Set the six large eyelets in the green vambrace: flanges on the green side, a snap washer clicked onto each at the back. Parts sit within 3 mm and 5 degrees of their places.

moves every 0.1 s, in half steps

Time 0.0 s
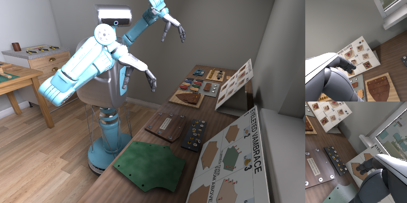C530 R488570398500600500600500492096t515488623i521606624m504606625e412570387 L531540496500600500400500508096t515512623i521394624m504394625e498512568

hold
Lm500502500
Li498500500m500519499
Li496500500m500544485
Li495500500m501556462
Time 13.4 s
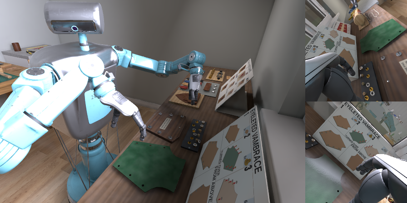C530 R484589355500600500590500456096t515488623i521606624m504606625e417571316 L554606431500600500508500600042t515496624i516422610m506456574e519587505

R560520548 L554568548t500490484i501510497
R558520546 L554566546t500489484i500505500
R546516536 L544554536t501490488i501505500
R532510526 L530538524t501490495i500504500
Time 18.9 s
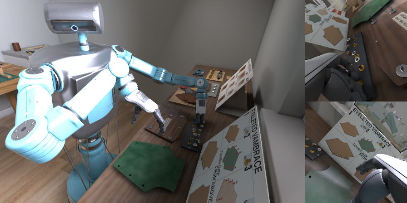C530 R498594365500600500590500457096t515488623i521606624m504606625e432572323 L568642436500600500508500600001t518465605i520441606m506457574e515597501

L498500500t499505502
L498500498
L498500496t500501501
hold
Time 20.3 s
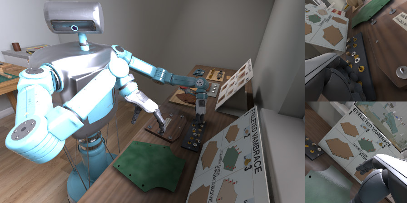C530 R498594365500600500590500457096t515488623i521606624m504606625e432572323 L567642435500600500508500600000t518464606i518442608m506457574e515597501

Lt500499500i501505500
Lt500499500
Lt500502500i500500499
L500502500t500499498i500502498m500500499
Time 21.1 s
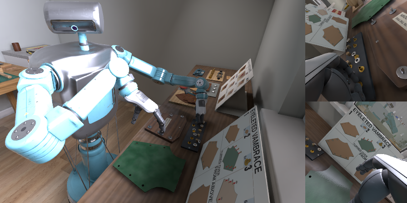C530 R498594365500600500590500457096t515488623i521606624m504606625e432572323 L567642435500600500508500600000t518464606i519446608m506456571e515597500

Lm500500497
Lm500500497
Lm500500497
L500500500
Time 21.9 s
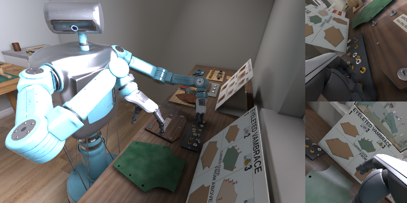C530 R498594365500600500590500457096t515488623i521606624m504606625e432572323 L567640435500600500508500600000t518464606i519446608m507456564e515596501

L490472504
L478466508500498500500
L452474516500488500500
L428486527500480500500
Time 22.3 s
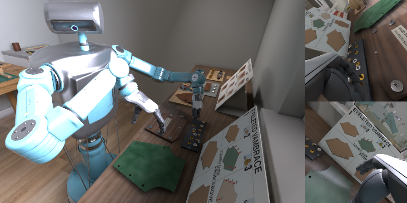C530 R498594365500600500590500457096t515488623i521606624m504606625e432572323 L560634438501600500502500600000t518464606i519446608m507455564e514597508

L414496531500476502500
L412500531500476502500
L412502529498476502500
L412500531498476502500
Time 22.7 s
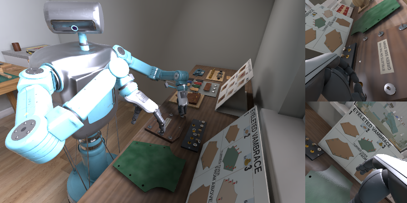C530 R498594365500600500590500457096t515488623i521606624m504606625e432572323 L541634445501600500484500599000t518464606i519446608m507455564e505602526

L412500531500476502500
L414502531500476502500
L414502529500476502500
L416502529500476500500
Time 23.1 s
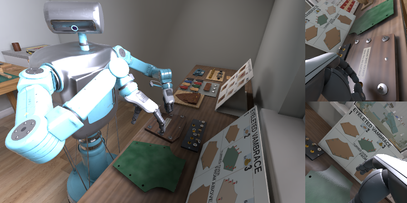C530 R498594365500600500590500457096t515488623i521606624m504606625e432572323 L523634451500600500467500594000t518464606i519446608m507455564e496601540

L436500523500482500500
L460500514500488502500
L482506506
L494508502
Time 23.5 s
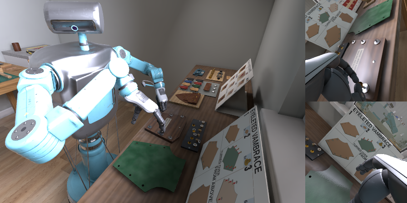C530 R498594365500600500590500457096t515488623i521606624m504606625e432572323 L516635454500600500460500591000t518464606i519446608m507455564e492599546

hold
L500502500
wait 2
L502504498
L502508498
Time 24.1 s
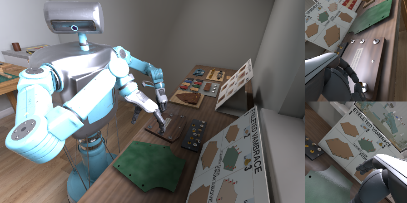C530 R498594365500600500590500457096t515488623i521606624m504606625e432572323 L516635454500600500460500592000t518464606i519446608m507455564e492599546

L502512500
L500512500
L500512500
L500510500
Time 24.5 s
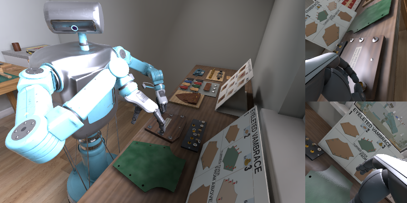C530 R498594366500600500590500457096t515488623i521606624m504606625e432572323 L516638454500600500460500592000t518464606i519447608m507455564e491600546

L500506500
hold
hold
L500498500t499497499
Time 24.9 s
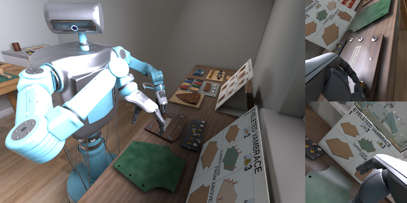C530 R498594366500600500590500457096t515488623i521606624m504606625e432572323 L516638454500600500460500592000t518464606i519447608m507455564e491600546

Lt500499500i500501500
L500496500t500501500i500499500
L500492500i500498500
L500488500t500503500i500497500
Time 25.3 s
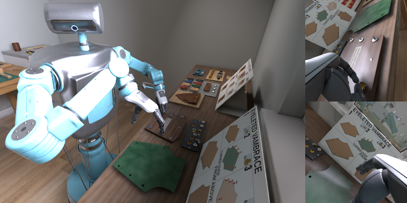C530 R498594365500600500590500457096t515488623i521606624m504606625e432572323 L516637454500600500460500592000t518465607i519446608m507455564e491600546

L504486498t500506500i499492500m500501504
L520490488t500504500m500500506
L542494476t500501500m500500506
L566498463500502500500m500500506
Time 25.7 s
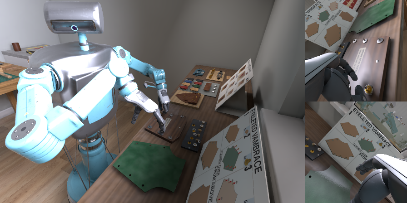C530 R498594366500600500590500457096t515488623i521606624m504606625e432572323 L520635452500600500460500592007t518469607i518438608m507456569e494601543

L584498455m500501505
L590500451500502500500
L590498449500504500500
L590498451
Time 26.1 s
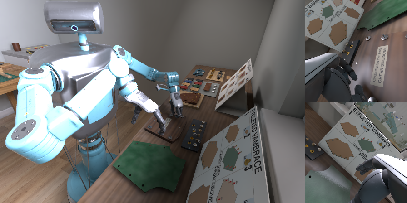C530 R498594365500600500590500457096t515488623i521606624m504606625e433572323 L538635441499600500462499592006t518468607i518438608m507457574e502605527

L592498451500502498500
L590504451500502498500
L584508453498502498500
L560518468
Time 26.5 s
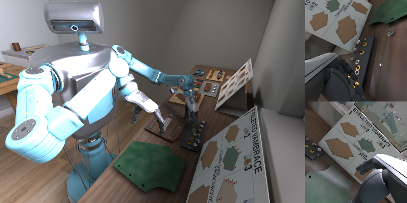C530 R498594365500600500590500457096t515488623i521606624m504606625e433572323 L557636431499600500464499593006t518468607i518438608m507457574e510603511

L532526484
L512526494
L504520498500500498500
L502514500
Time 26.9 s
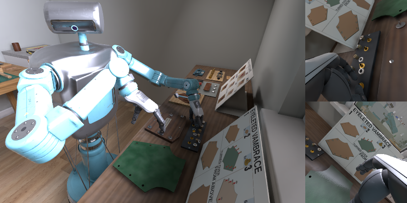C530 R498594366500600500590500457096t515488623i521606624m504606625e433572323 L561641428500600500464500593006t518468607i518438608m507457574e510604506

L500510500
hold
hold
hold
L500500502t499495500i500505500
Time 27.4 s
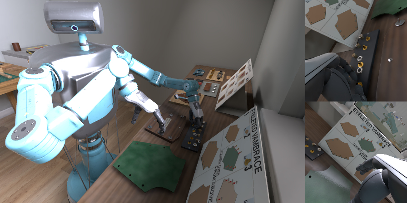C530 R498594365500600500590500457096t515488623i521606624m504606625e432572323 L561642428500600500464500593006t518468607i518438608m507457574e510604506

hold
L500500500t500496500i500505500
Li501505500
Li501505500
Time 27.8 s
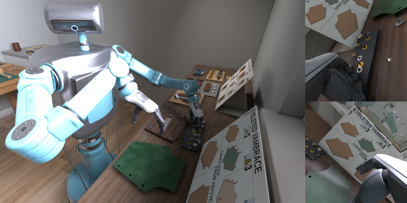C530 R498594365500600500590500457096t515488623i521606624m504606625e432572323 L561642428500600500464500593000t517464607i518443608m507457574e510604507

Lt500499500i501505500
Lt500501499i500501499
Lt500499498i500502498m500500498
Lm500500497
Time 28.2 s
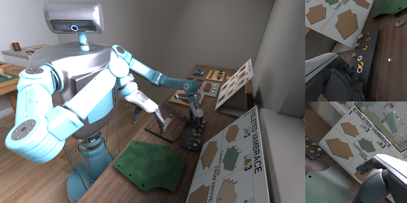C530 R498594365500600500590500457096t515488623i521606624m504606625e432572323 L561642428500600500464500593000t518465606i519446608m507457574e510604507

Lt501496498i501504498m500500497
Lm500500497
Lm500500497
Lm500500497
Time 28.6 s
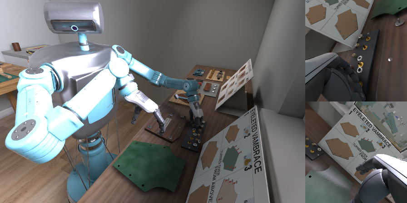C530 R498594365500600500590500457096t515488623i521606624m504606625e432572323 L561642428500600500464500593000t518464606i520446608m507457569e510604507

Lm500500497
L500496500m500500497
L500492500
L500486500
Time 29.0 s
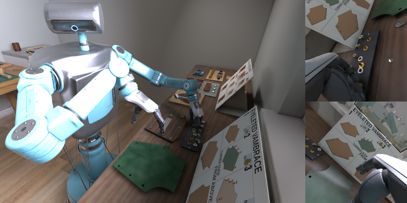C530 R498594365500600500590500457096t515488623i521606624m504606625e432572323 L561641428500600500464500593000t518464606i519446608m507457566e510604507

L498482502m500499498
L492472506
L480464514
L456472532
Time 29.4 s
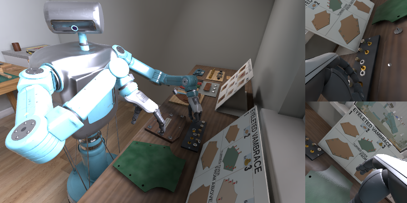C530 R498594365500600500590500457096t515488623i521606624m504606625e432572323 L558634431500600500464500593000t518464606i519446608m507456564e511603509

L436486549
L424496557
L422502557
L422504557
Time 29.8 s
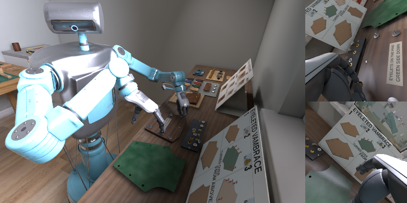C530 R498594365500600500590500457096t515488623i521606624m504606625e432572323 L542634442501600500464501593000t518464606i519446608m507456564e504604525

L426502555
L442502542
L464502526
L484506512e492488520
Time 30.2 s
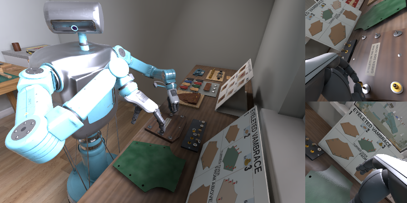C530 R498594365500600500590500457096t515488623i521606624m504606625e432572323 L532634450501600500464500593000t518464606i519446608m507456564e498602538

L496508504
hold
hold
hold
L500504500
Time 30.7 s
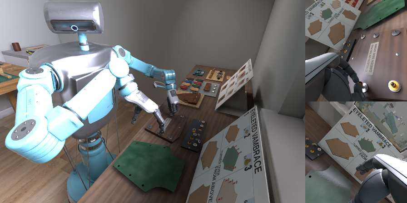C530 R498594365500600500590500457096t515488623i521606624m504606625e432572323 L532635451500600500464500593000t518464606i519446608m507456564e497601539

L500508500
L500512500
L500512500
L500512500
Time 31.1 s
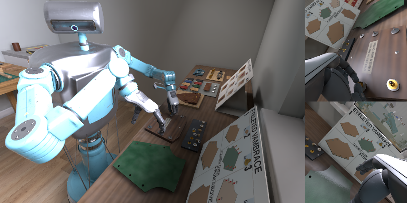C530 R498594365500600500590500457096t515488623i521606624m504606625e432572323 L532637451500600500464500593000t518464606i519446608m507456564e497601539

L500510500
hold
hold
hold
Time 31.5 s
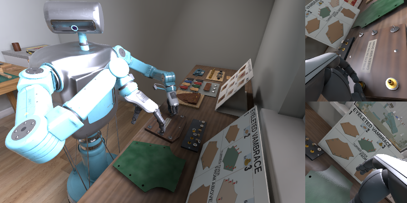C530 R498594365500600500590500457096t515488623i521606624m504606625e432572323 L532638451500600500464500593000t518464606i519446608m507456564e497602539

L500498500t500498499i500502499
Lt501500500i500501500
L500494500t500501500i500499500
L500492500t500502500i500498500
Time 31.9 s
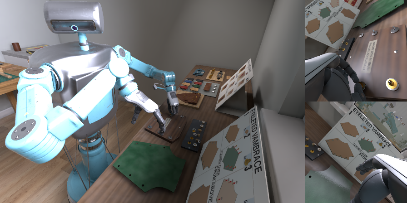C530 R498594365500600500590500457096t515488623i521606624m504606625e432572323 L532638451500600500464500593000t518465606i519446608m507456564e497602539

L500488500t500503501i500497500
L504486498t500505501i499492500m500501504
L514490490500492500500t500503501m500500506
L526496478500484500500t500501500m500500506
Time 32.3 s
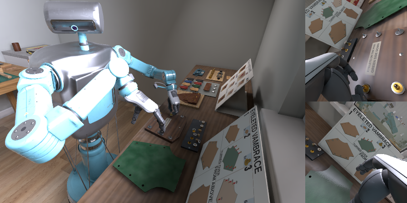C530 R498594366500600500590500457096t515488623i521606624m504606625e432572323 L534636449500600500460500592006t518469607i519439608m507456569e498602538

L542498464500478500500i499498500m500500506
L554498454500472500500
L558500450500468500500
L558500450500468498500
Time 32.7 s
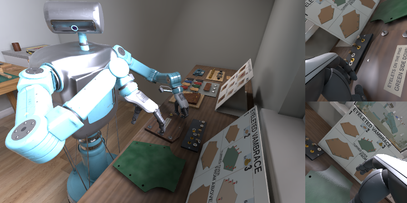C530 R498594365500600500590500457096t515488623i521606624m504606625e432572323 L545635439499600500442500582006t518468606i518438608m507457573e503606525

L558498450500468498500m499500501
L558498450500468498500
L558500450500468498500
L558500450500468498500
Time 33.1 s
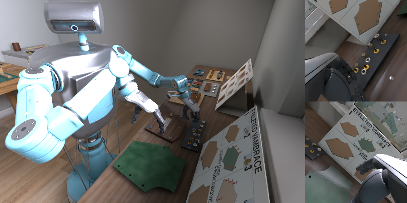C530 R498594365500600500590500457096t515488623i521606624m504606625e432572323 L557635429500600500425500566006t518468606i518437608m506457574e507607509

L560504450500468498500
L556510452500470498500
L540518464500482498500
L522524480
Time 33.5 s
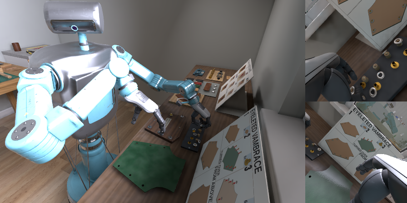C530 R498594365500600500590500457096t515488623i521606624m504606625e432572323 L566638420500600500415500553006t518468606i518437608m506457574e510606494

L510524494
L504520500500500500500
L500514500
L500510500
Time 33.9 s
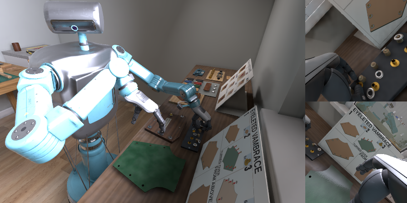C530 R498594365500600500590500457096t515488623i521606624m504606625e432572323 L567641419500600500415500553006t518468606i518437608m506457574e509607493

L500506500
hold
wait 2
Lt500495500i501505500
hold
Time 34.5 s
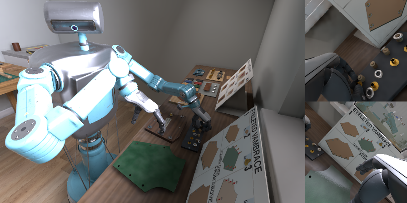C530 R498594365500600500590500457096t515488623i521606624m504606625e432572323 L567642419500600500415500553005t518468606i518438608m506457574e509607493

Li500505500
Li500506500
Li500505500
Li501506500
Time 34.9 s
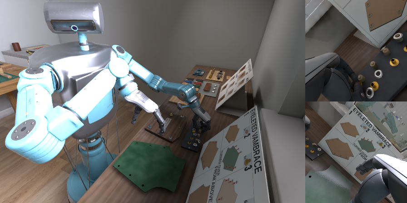C530 R498594365500600500590500457096t515488623i521606624m504606625e432572323 L567642419500600500415500553000t518463607i518444609m506457574e509607493

Lt500502499i501501498
Lt500499498i501503497m500500498
Lm501500497
Lt500497499i500502500
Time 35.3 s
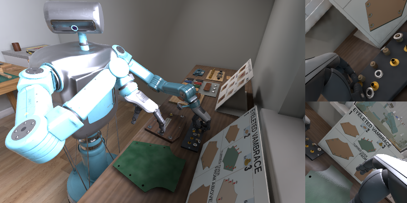C530 R498594365500600500590500457096t515488623i521606624m504606625e432572323 L567642419500600500415500553000t518464606i519446607m506457572e509607493

Lt500499500m500500497
Lm500500497
hold
Lt500498499
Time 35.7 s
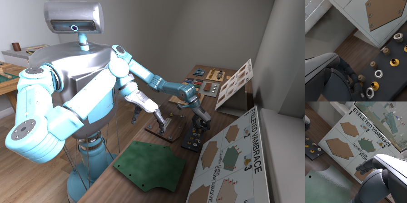C530 R498594365500600500590500457096t515488623i521606624m504606625e432572323 L567642419500600500415500553000t518464606i519446608m506457569e509607493

L500498500
L500492502
L500486502
L500480504
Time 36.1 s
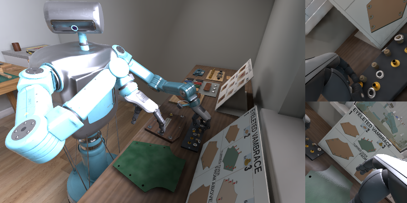C530 R498594365500600500590500457096t515488623i521606624m504606625e432572323 L567640420500600500415500553000t518464606i519446608m507457568e509607493

L494468512
L484460522500504500500
L474472536500518500500
L464490546500530500500
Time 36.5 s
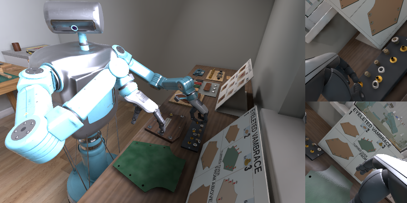C530 R498594365500600500590500457096t515488623i521606624m504606625e432572323 L563634425500600500420500560000t518464606i519446608m507457568e510606499

L462500552500536500500
L462500554500536500500t501497499i500502499
L460502554500536502500i500503499m500499499
L460502554500536502500t501496499m500499498
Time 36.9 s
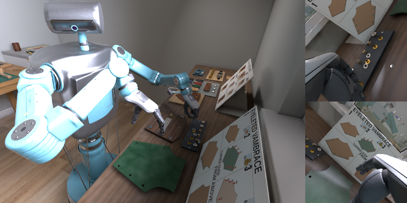C530 R498594365500600500590500457096t515488623i521606624m504606625e432572323 L555634437501600500438500578000t518464606i519446608m507456568e507606515

L462502552500538502500i501504498
L464502550500536502500m500500498e485480564
L472502538500528502500m500500498
L482502524500516500500
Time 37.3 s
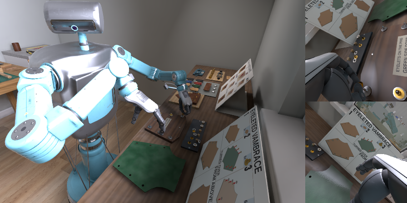C530 R498594366500600500590500457096t515488623i521606624m504606625e432572323 L548634446501600500457500590000t518464606i519446609m507456565e504603528

L492506512500508500500
L498508504
L500504500500500502500
L500502500
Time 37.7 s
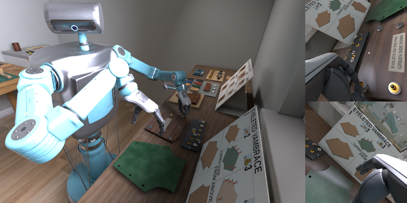C530 R498594365500600500590500457096t515488623i521606624m504606625e432572323 L548635447500600500459500591000t518464607i519446609m507456565e503603529

hold
hold
L502504500
L504508500
L504512500
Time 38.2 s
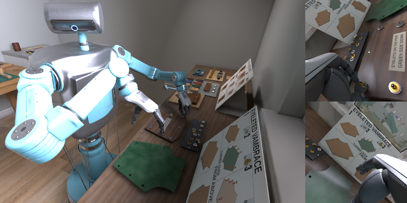C530 R498594365500600500590500457096t515488623i521606624m504606625e432572323 L548636447500600500459500591000t518464607i519446609m507456565e503603529

L502512502
L500512500
L500510500
hold
